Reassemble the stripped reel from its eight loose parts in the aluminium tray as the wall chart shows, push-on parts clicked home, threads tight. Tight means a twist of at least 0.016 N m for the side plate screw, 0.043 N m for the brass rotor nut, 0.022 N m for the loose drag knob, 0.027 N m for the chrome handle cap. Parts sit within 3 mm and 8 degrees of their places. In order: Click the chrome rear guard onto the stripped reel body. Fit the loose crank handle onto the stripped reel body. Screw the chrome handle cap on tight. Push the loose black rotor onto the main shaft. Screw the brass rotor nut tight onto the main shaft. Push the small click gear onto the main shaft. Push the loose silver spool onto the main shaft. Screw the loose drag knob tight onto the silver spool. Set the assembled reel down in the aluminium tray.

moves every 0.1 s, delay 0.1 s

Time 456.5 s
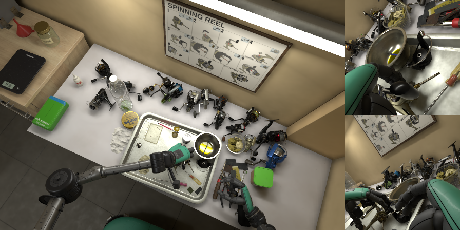C569 R557736262409525533529482594029t515525625i524569625m507569625r490540566l478539560e557722149 L513748292498600500411498454084t515504625i524408626m506402626r490457556l478458551e410698262

L498499503500520500500
L498499503500520500500
L498499503500520500500e504495502
L498500503500520500500
L499500504500520500500
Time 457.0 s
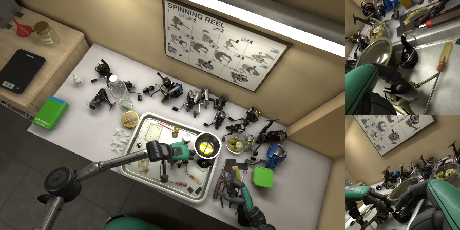C569 R557736262409525533529482594029t515525625i524569625m507569625r490540566l478539560e557722149 L512748293498600501401498487084t515504625i524408626m506402626r490457556l478458551e411696262

L499500504500520500500
L499500504500520500500
L499500504500520500500
L500500503501520501500
L500500503501520501500
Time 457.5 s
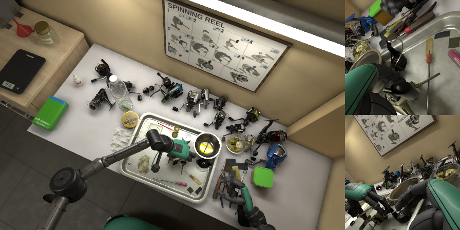C569 R557736262409525533529482594029t515525625i524569625m507569625r490540566l478539560e557722149 L512748296499600501402498522084t515504625i524408626m506402626r490457556l478458551e419695262

L500500503500520500500
L500500503500520500500
L501500503500520500500
L502501503500520501500
L501501502500519501500
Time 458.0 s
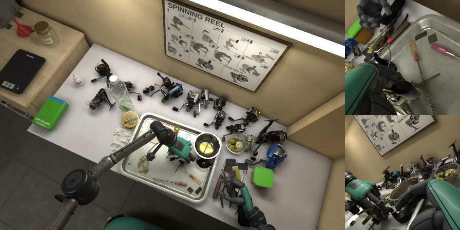C569 R557736262409525533529482594029t515525625i524569625m507569625r490540566l478539560e557722149 L512748298499600502416498554084t515504625i524408626m506402626r490457556l478458551e434689259

L501500500501512501500
hold
hold
L499501501500500500500
hold
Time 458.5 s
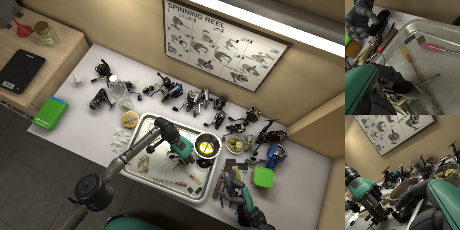C569 R557736262409525533529482594029t515525625i524569625m507569625r490540566l478539560e557722149 L512748298499600503424497565084t515504625i524408626m506401626r490457556l478458551e442685255

hold
hold
L499496500
L500493500
L500490500e495494505
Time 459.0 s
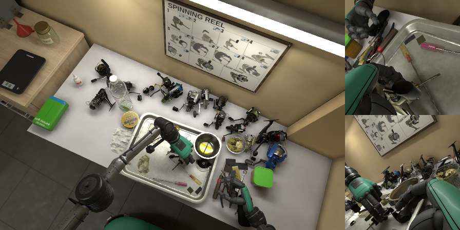C569 R557736262409525533529482594029t515525625i524569625m507569625r490540566l478539560e557722149 L512747298499600503424497565084t515504625i524408626m506402626r490457556l478458551e441685256

L501489500e497492504
L499489500e495494505
L499491499e495497504
L499493500e497497504
Le500499502
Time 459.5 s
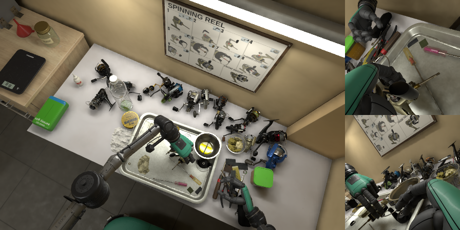C569 R557735262409525533529482594029t515525625i524569625m507569625r490540566l478539560e556721149 L512743298499600503424497565084t515504625i524408626m506402626r490457556l478458551e439683258

L500499500
hold
hold
L496487498
L491475496
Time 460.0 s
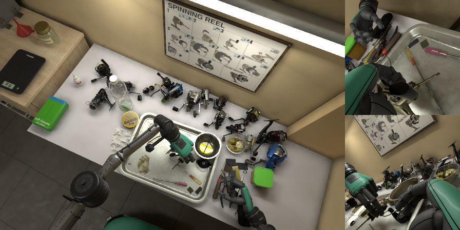C569 R557736262409525533529482594029t515525625i524569625m507569625r490540566l478539560e556721149 L512743298499600503424497565084t515504625i524408626m506402626r490457556l478458551e437683259

L487469495
L487472494499499500500
L489477496494496499500
L491481497488491498500
L491486498485488497500
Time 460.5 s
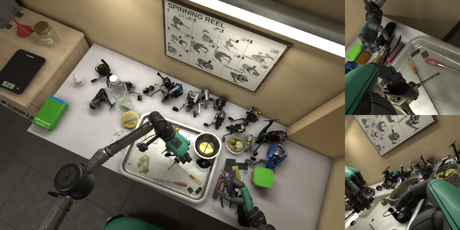C569 R557735262409525533529482594029t515525625i524569625m507569625r490540566l478539560e556721149 L507730296500600499422501563084t515504625i524408626m506402626r490457556l478458551e425682264

L491489499484488497500
L491491499484488497500t500468501
R500498500 L491491498485488497500
R500494500 L491491498485488497500e481506503
R500488500 L491490498485488497500
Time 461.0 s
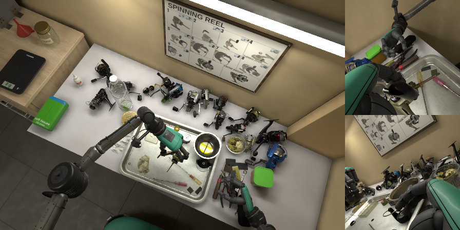C569 R557735262409525533529482594029t515525625i524569625m507569625r490540566l478539560e557721149 L503725294508596473411519542084t514504625i524408626m506402626r490457556l478458551e417685265

R500485499 L491490499485488498500
R500484499 L490491498485488498500
R500485499 L490491498485488497500
R500485500 L490492498485488497500
R500485500e506493496 L490491498485488497500
